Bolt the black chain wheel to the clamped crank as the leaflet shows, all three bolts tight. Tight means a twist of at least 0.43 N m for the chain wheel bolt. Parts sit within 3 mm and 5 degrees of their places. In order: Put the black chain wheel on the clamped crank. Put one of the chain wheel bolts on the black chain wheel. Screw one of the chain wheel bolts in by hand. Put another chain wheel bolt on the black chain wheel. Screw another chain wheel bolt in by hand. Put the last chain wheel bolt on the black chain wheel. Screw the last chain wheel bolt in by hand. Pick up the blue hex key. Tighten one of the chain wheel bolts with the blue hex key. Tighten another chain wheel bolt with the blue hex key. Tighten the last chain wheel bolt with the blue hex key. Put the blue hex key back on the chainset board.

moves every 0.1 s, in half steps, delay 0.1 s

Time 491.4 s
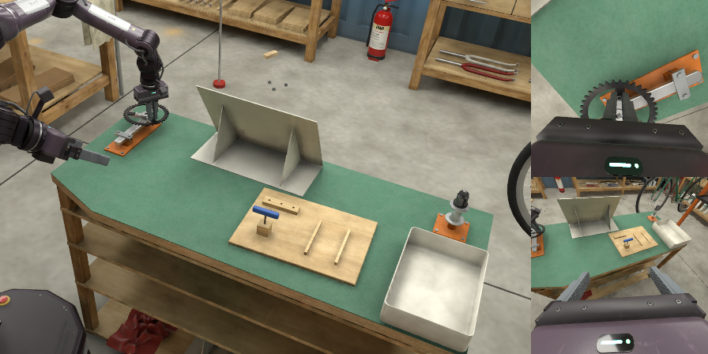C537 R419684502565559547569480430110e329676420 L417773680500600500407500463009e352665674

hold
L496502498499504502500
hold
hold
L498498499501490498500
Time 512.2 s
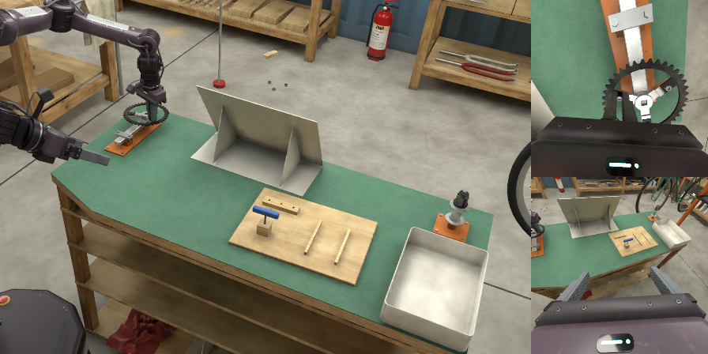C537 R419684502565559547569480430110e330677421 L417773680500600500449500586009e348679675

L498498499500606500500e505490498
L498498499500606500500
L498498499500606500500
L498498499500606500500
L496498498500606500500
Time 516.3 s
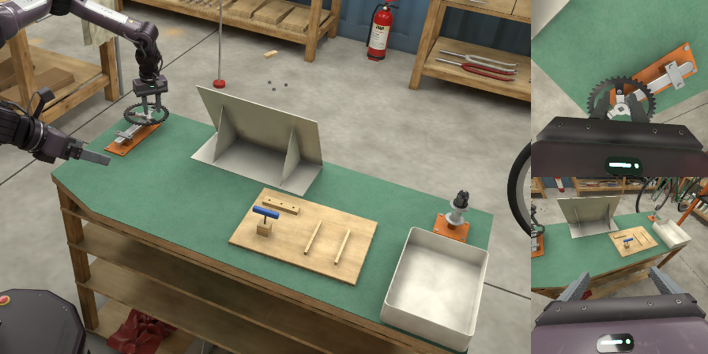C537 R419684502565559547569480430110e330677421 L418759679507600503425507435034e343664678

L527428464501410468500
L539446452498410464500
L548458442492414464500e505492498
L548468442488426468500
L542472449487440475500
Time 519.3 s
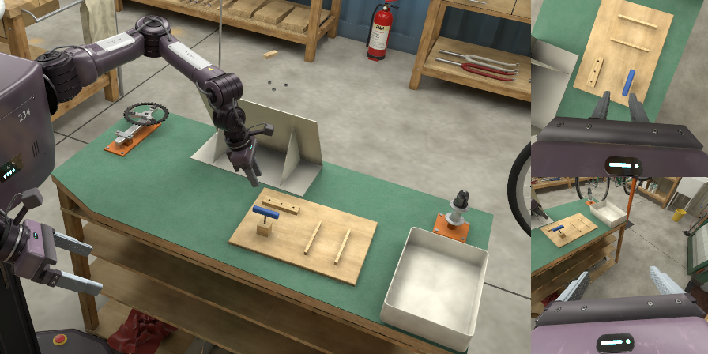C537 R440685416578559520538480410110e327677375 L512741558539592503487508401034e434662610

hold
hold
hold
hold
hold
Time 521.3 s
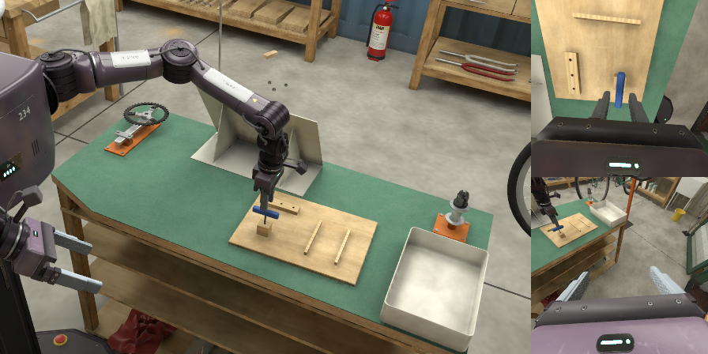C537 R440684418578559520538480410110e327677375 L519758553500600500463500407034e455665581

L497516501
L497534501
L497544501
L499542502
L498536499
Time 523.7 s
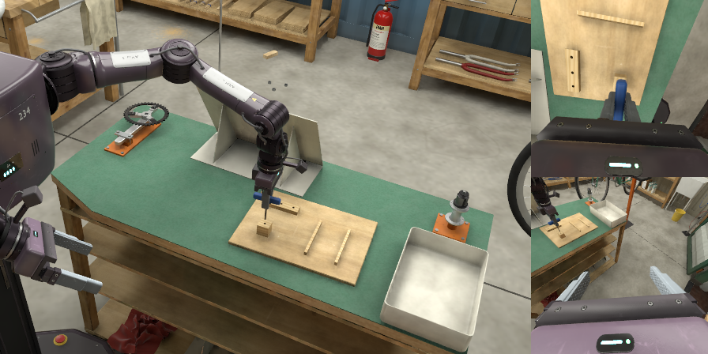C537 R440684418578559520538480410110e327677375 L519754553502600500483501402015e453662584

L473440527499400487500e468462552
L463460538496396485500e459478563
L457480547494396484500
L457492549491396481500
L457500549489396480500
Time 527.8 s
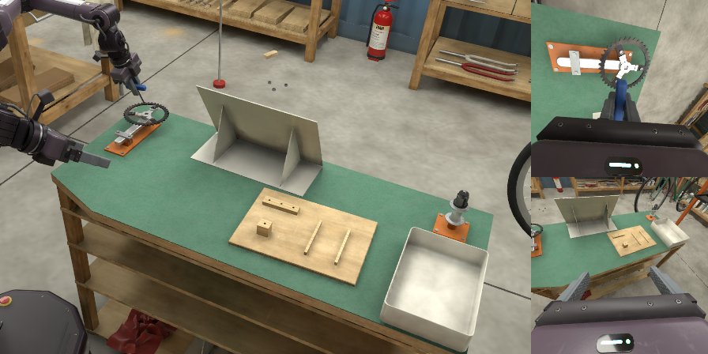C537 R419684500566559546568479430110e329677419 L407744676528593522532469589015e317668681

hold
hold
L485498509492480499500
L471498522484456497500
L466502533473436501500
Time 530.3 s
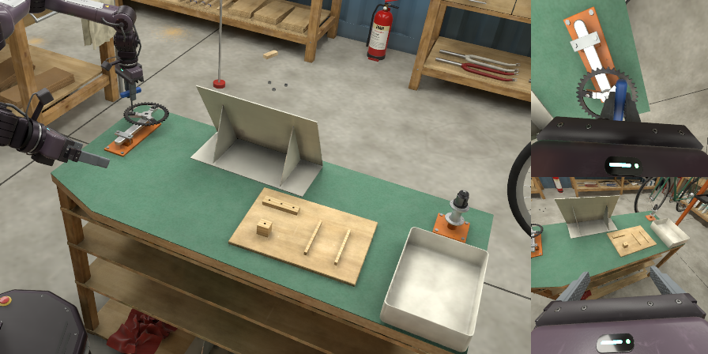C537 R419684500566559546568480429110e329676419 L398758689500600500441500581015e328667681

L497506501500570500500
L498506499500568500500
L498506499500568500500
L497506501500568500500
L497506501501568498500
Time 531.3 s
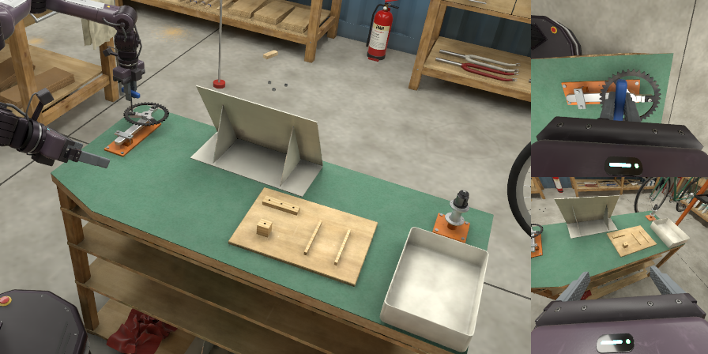C537 R420684500566559546568480429110e329676419 L397758688499600500568500574015e328667681

L500504500498568499500
L500506500498570499500
L499502497499570497500
L499502497501568498500
L499502497500568500500
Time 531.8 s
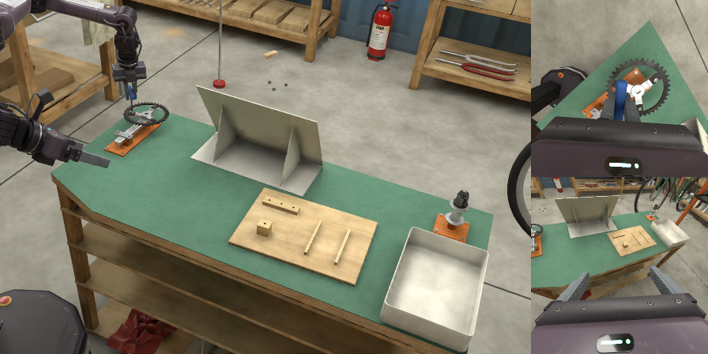C537 R420684500566559546568480429110e329676419 L397759689500600501597500524015e328668681

L499500497498568499500
L499498497498568499500
L499498497499568497500
L499498497501570498500e502496501
L499498497500572500500
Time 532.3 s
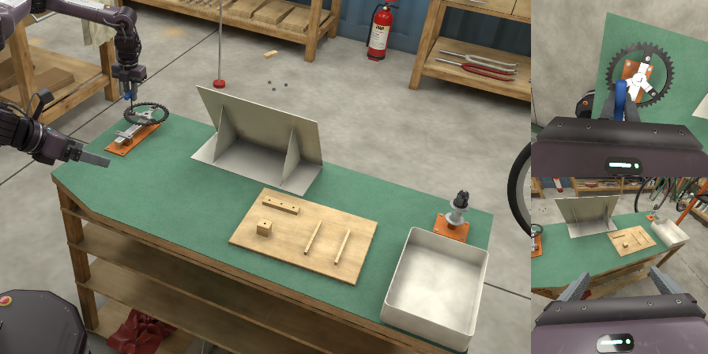C537 R420684500566559546568480429110e329676419 L397759689500600500590500456015e328667681

L499498497500572500500
L498498499500496500500
hold
hold
hold
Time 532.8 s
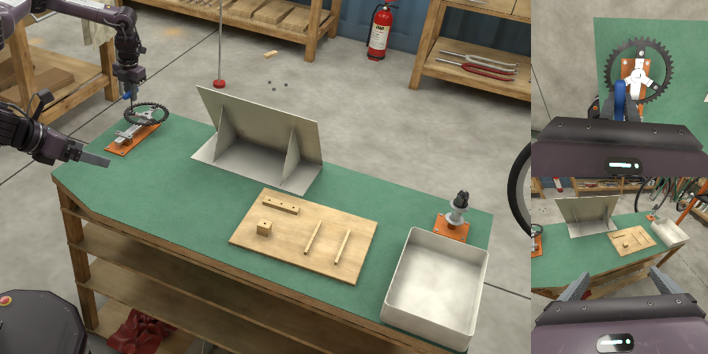C537 R420684500566559546568480429110e329677420 L397759689500600500589500454016e328667681

hold
L499498497500522500500
L499498497500536500500
L499498497500530500500
hold
L499498497500512500500
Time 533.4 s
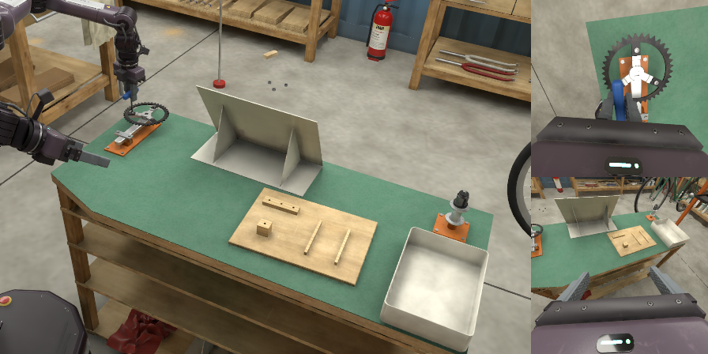C537 R420684500566559546568480429110e329677420 L397759689500600500581500442019e328667681

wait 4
L500498496
hold
hold
L500498496501474498500
L500498496501448498500
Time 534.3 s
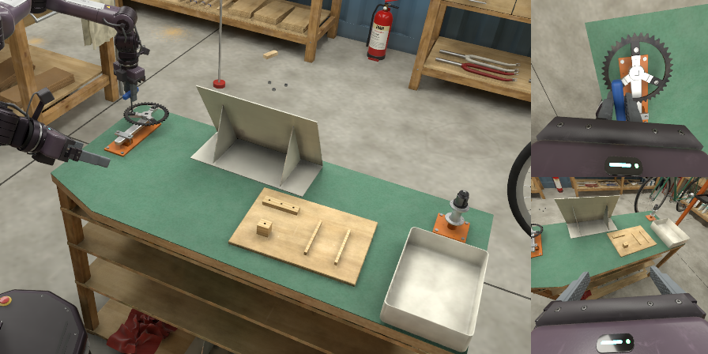C537 R420684500566559546568479430110e329677420 L397759689500600500589500454016e328667681

R497498497 L500494496500462500500
L500490496
L499484497
L499480497498496499500
L498478499498476499500
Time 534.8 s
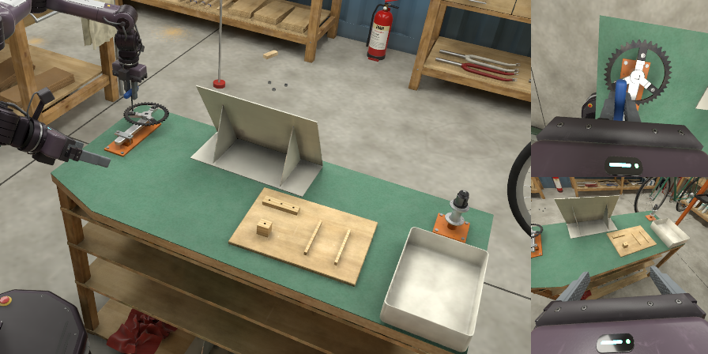C537 R420684500566559546568480429110e329676420 L398757688500600500594500465015e328667681

L501478503500454500500
L510482511502430501500
L521486516502412501500
L526492516500404500500
L525498518501402498500
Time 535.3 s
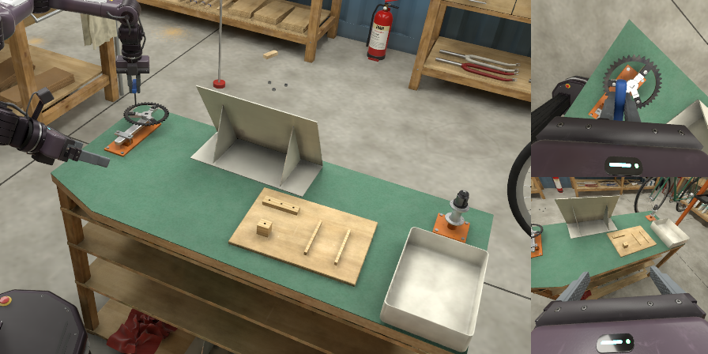C537 R420684500566559546568480429110e329676420 L402753692500600500594500534015e332667680

L523498517501402498500e530500496
L521496516500402500500e533496495
L523496517500402500500
L526498516503402499500
L524500515503402499500
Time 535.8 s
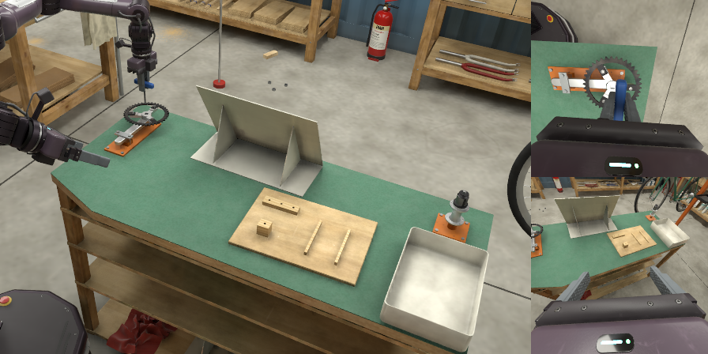C537 R420684500566559546568480429110e329677420 L410753698500600501518499598015e340668679

L524502515501404498500
L520506513498416499500
L515510511500432500500
L508514506500452500500
L502514501501468498500
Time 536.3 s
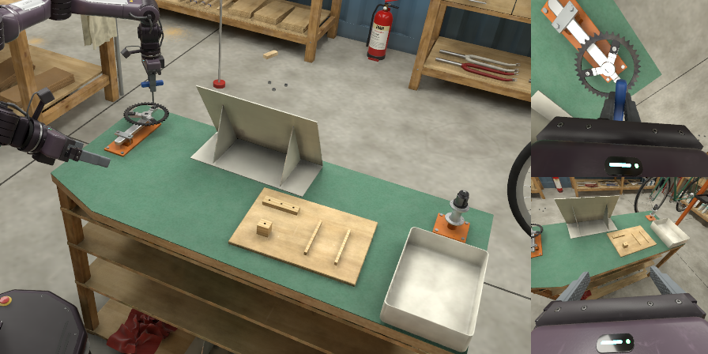C537 R420684500566559546568480429110e329677420 L415756701500600500457500590015e348670676

L498506499501484498500
hold
L496498498500500500500
hold
hold
hold
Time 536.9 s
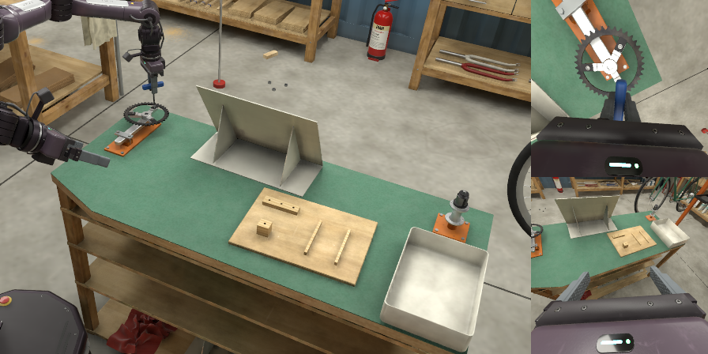C537 R420684500566559546568480429110e329677420 L415757701500600500450500587015e348671676

L496502500
L495506502
L496508500
L498508499500504500500
L499504497500528500500
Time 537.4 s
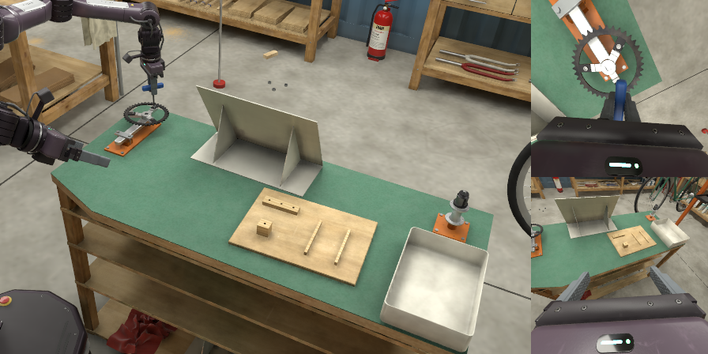C537 R420684500566559546568479429110e330677420 L415759702500600500451500587015e348671676

L499504497500554500500
L499504497500566500500
L499504497500568500500e507492499
L499504497500568500500
L499504497500568500500
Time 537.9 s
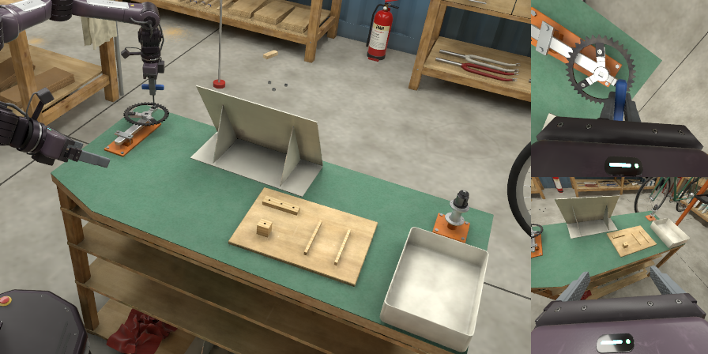C537 R420684500566559546568480429110e329676420 L415759702500600501508499600015e349670676

L498504499500568500500
L498504499497568501500
L498504499499568502500
L497504497500568500500
L497504497500568500500
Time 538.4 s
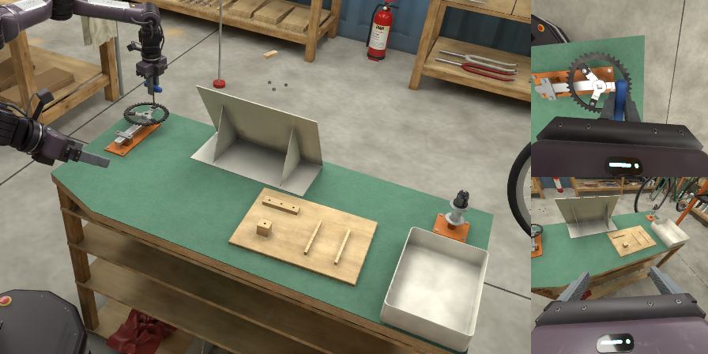C537 R420684500566559546568480429110e329677420 L415759702500600501566500575015e349669676

L497504497500568500500
L496504498500568500500
L498502499498568499500
L498502499499568502500e512494497
L499502497500568500500
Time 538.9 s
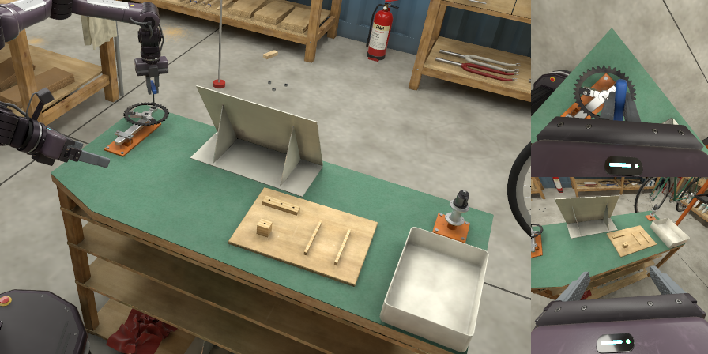C537 R420684500566559546568479429110e329676420 L415759702500600501599500513015e349668676

L497502497500568500500
L497504497500568500500
L498504499500568500500
L498504499500570500500
L499504497500570500500
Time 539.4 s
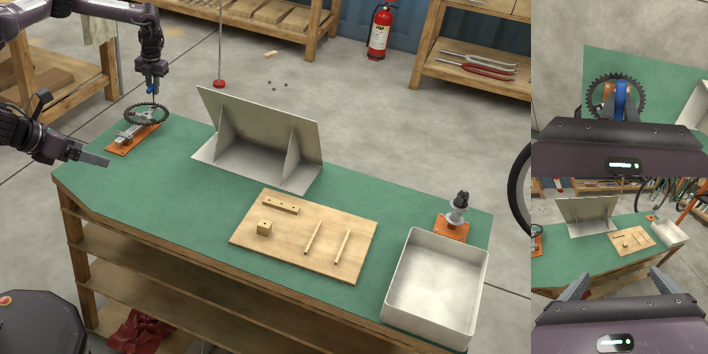C537 R420684500566559546568480429110e329676419 L415759702501600501590500456015e349667676

L499502497500568500500e506490496
L498500499500568500500
L499498497500566500500
L499498497500568500500
L499498497500570500500
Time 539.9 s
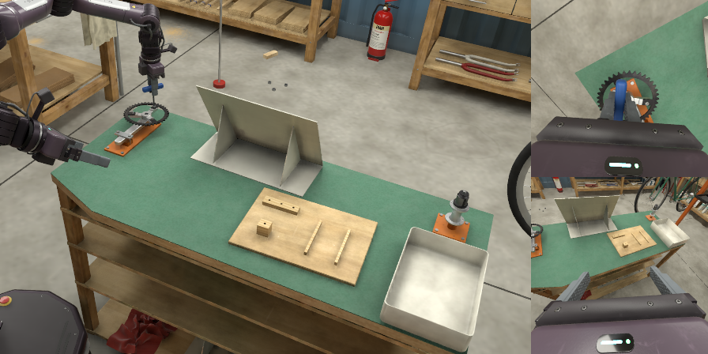C537 R420684500566559546568480429110e330677420 L415759702500600500540500409015e350665675

L499498497500570500500
L497498497500568500500
L497498497501556498500
L498498499500488500500
hold
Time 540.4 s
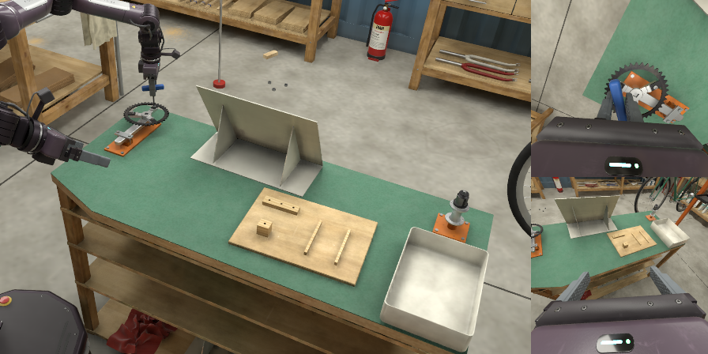C537 R420684500566559546568479429110e330677420 L415759702500600500515500401019e350665675

L499498497500498500500
hold
hold
L497498497500480500500
L496496498500458500500
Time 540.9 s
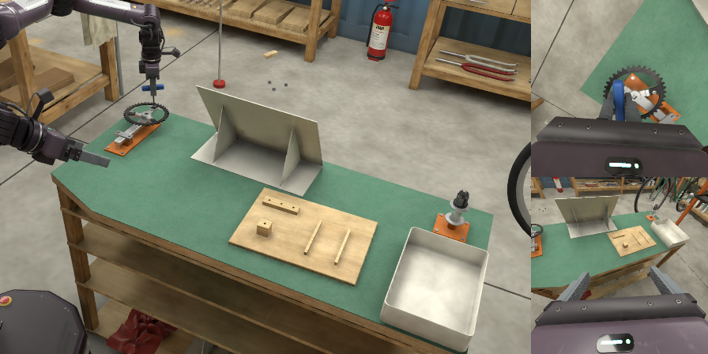C537 R420684500566559546568479429110e330677420 L415759702500600500526500404016e350665675

L496494498500470500500
L496490498
L497484497
L497480497501496498500
L499478497501476498500
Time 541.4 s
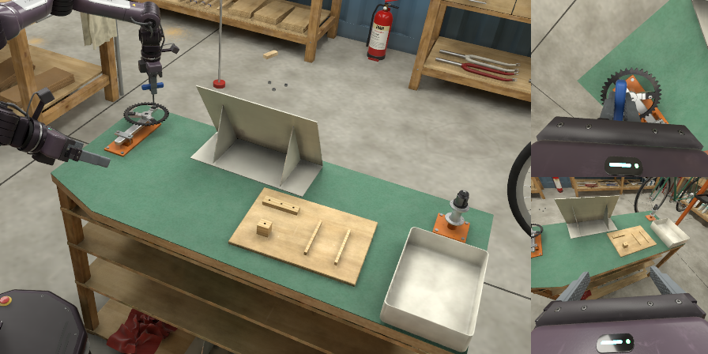C537 R420684500566559546568480429110e329677420 L415756701500600500543500410015e349665676

L499480493500452500500
L498484484499428502500
L500486476500410500500
L500490470500402500500
L499494469500400500500e497498501
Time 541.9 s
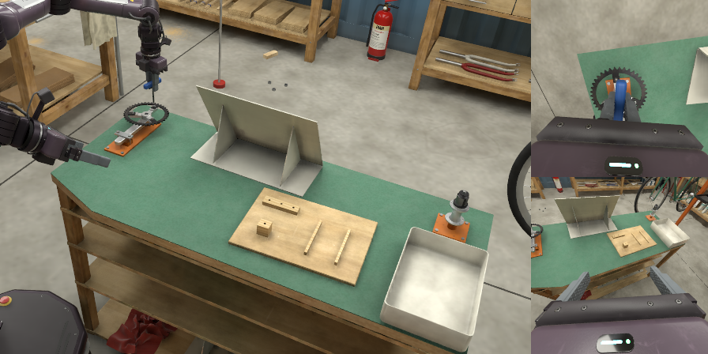C537 R420684500566559546568480429110e330677420 L416753696500600500594500467015e347665676

L498498471500398500500
L500498471500398500500
L500500471500398500500
L500498471500398500500
L500498471500398500500
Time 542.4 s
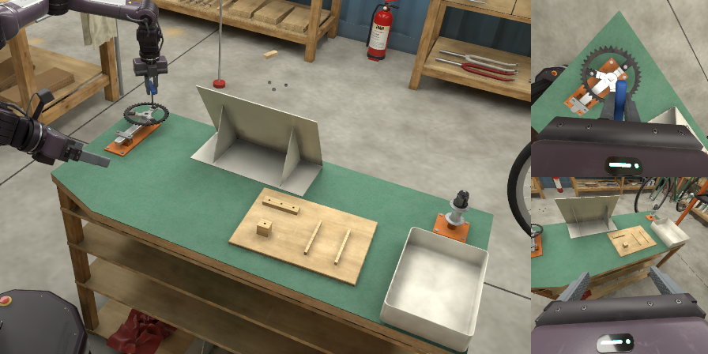C537 R420684500566559546568480429110e329677420 L416753688500600500580500560015e346666677

L500498470500396500500
L500500470500398500500
L500502470498402499500e504498500
L499508473498412499500
L499510478500426500500
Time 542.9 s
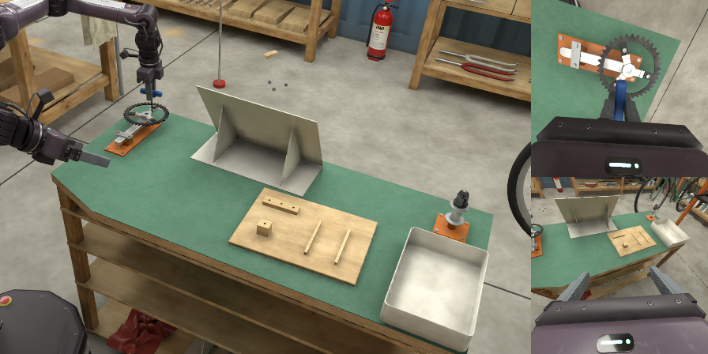C537 R420684500566559546568480429110e329677420 L417754681500600500501500600015e345667677

L499514487500446500500
L500512496500466500500
L498506499500482500500
hold
L496498498
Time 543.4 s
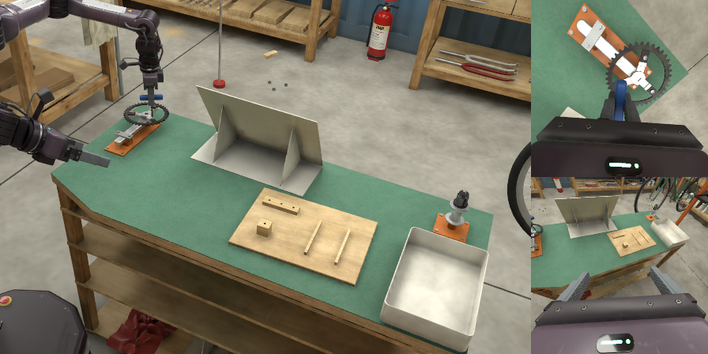C537 R420684500566559546568480429110e329677420 L417757680500600500479500598015e346668677

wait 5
L496498500
hold
hold
L499498497
L499500497
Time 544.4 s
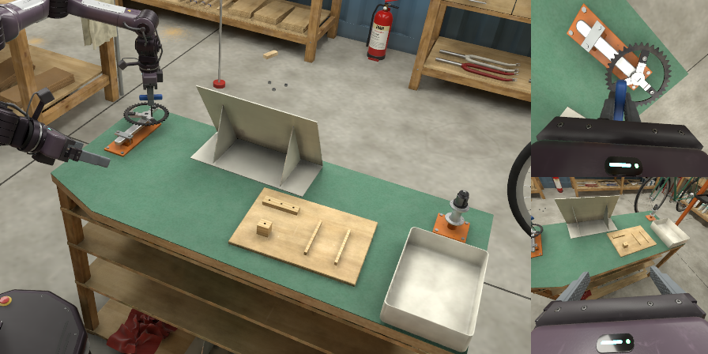C537 R420684500566559546568480429110e329677420 L417757680500600500479500598015e346668677

L501504498
L501508498
L499508497
L498506499501516498500
L498504499501542498500
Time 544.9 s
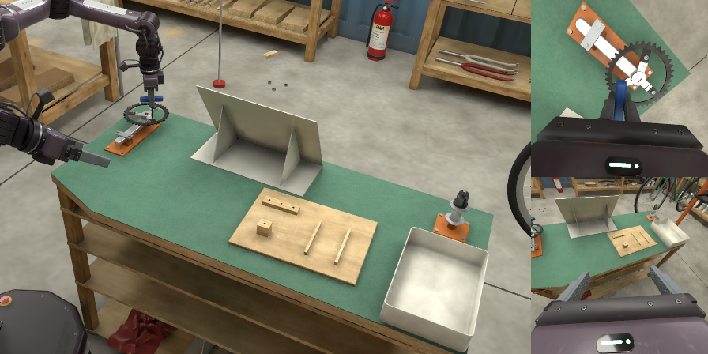C537 R420684500566559546568480429110e330677420 L417759680500600500480500598015e346669677

L498504499500560500500
L498504499500568500500
L498504499500568500500
L498504499500568500500
L498504499500568500500
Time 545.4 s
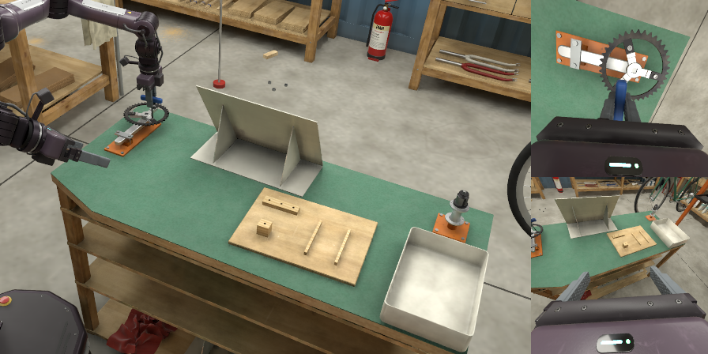C537 R420684500566559546568480429110e329676420 L417759680500600500544499590015e347668677

L498504499500568500500e507492499
L498504499500568500500
L498504499500568500500
L498504499500568500500
L498504499500568500500
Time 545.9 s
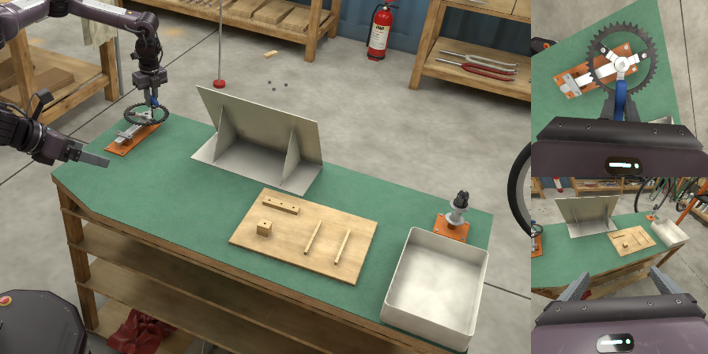C537 R420684500566559546568480429110e329677420 L417759680500600500586500551015e347667676

L498504499500568500500
L498504499500568500500
L498504499500568500500
L498504499500568500500
L498504499500568500500e505492498
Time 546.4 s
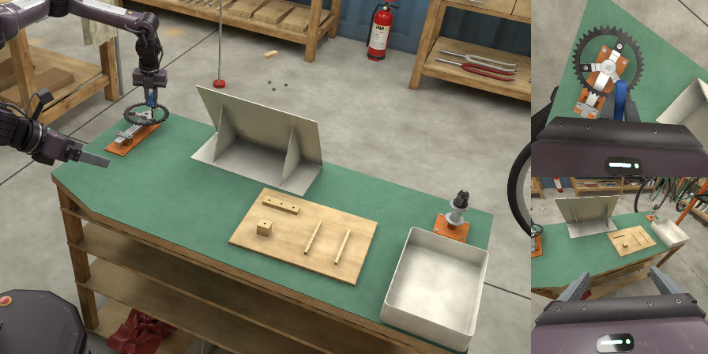C537 R420684500566559546568480429110e329677420 L417759680500600500599500489015e347667676

L498504499500568500500
L498504499500568500500
L498504499500568500500
L498504499500568500500
L498504499500568500500
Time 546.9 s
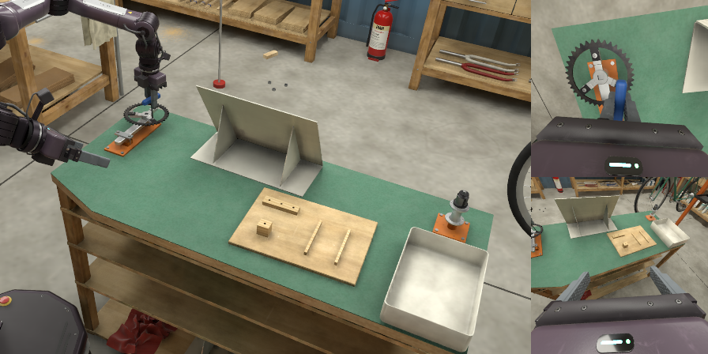C537 R420684500566559546568480429110e329677420 L417759680500600500573500431015e348665676

L498502499500568500500
L498498499500568500500
L499498497500568500500
L499498497500568500500e508490497
L498498499501570498500
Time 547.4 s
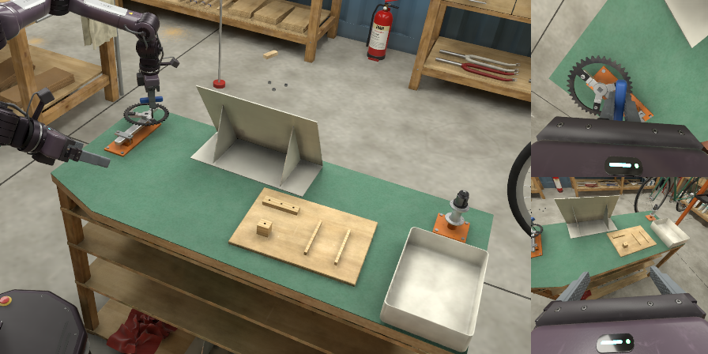C537 R420684500566559546568480429110e330677420 L417759680500600500512500401015e348664676

L498498499501574498500
L498498499500566500500
L496498498500478500500
L496498498500456500500
hold
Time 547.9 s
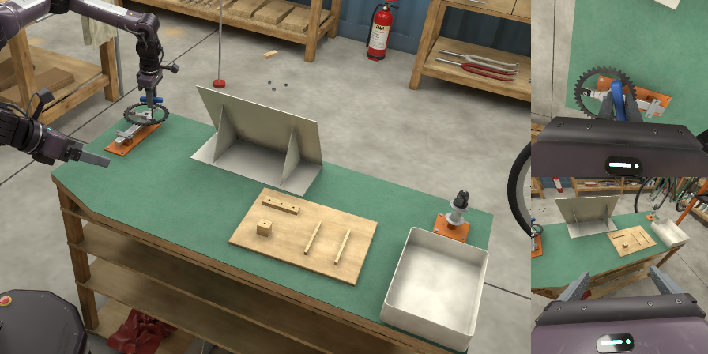C537 R420684500566559546568480429110e330677420 L417759680500600500498500400016e348664676

hold
hold
L498498499500522500500
L498498499500534500500
L498498499500528500500
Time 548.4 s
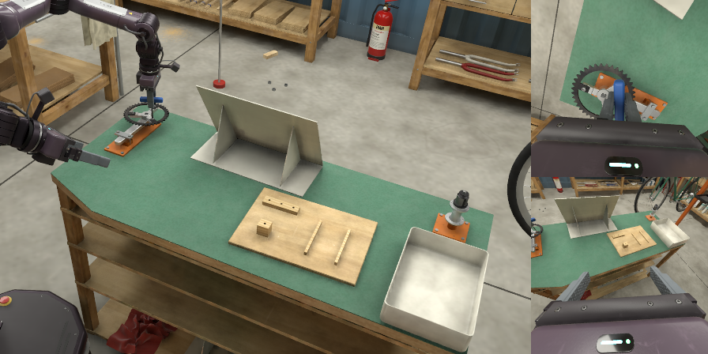C537 R420684500566559546568480429110e329677420 L417759680500600500486500401019e348664676

hold
hold
L496498498500476500500
L496498498500450500500
L498494499500464500500
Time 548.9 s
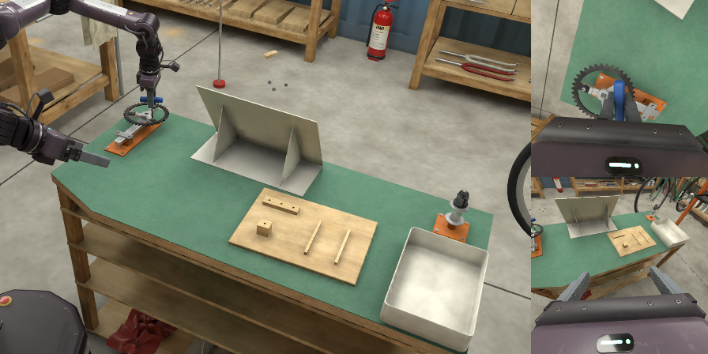C537 R420684500566559546568480429110e330677420 L417759680500600500508500400015e348665676

L498490499
L498484499501500498500
L499478497
L500464496501498498500
L503450488502494495500
